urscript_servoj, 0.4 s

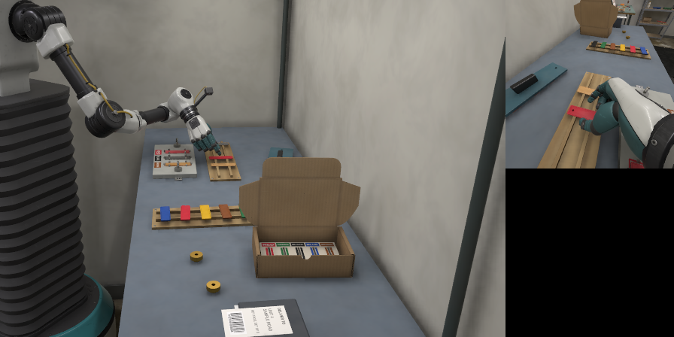R joints 2 33 86 -16 -100 149, 348 -600 48, 32 -47 -82, -80 -59 2, 23, tips 15 20 124, 15 73 125, 6 43 74, -10 40 66, -22 39 60. Torso joints 421. Base. Camera -1078 -1493 652, 82 43 -37, 48 -88 3
servoj([0.0399, 0.5814, 1.4935, -0.2752, -1.7399, 2.6075])
rq_move(193)
set_thumb([0.015, 0.020, 0.124])
set_index([0.015, 0.073, 0.125])
set_middle([0.006, 0.043, 0.074])
set_ring([-0.010, 0.040, 0.066])
set_little([-0.022, 0.039, 0.060])
set_torso([0.421])
set_base([0.000, 0.000, 0.0000])

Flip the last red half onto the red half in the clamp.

servoj([0.0599, 0.5486, 1.3940, -0.3153, -1.6530, 2.6191])
set_middle([0.006, 0.043, 0.075])
set_little([-0.021, 0.039, 0.060])
set_base([0.000, 0.000, 0.0002])
